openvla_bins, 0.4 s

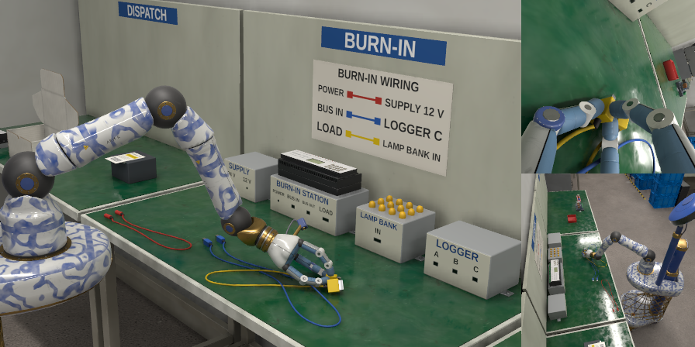R 155 238 1704, 85 49 -18, -11 -16 -98, 8, tips 0 -14 147, 8 5 146, -10 9 146. Base. Camera 1572, 0 -95 -30

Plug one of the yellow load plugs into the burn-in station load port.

128 117 124 128 128 128 22 128 130 127 126 126 126 130 127 126 128 128 128
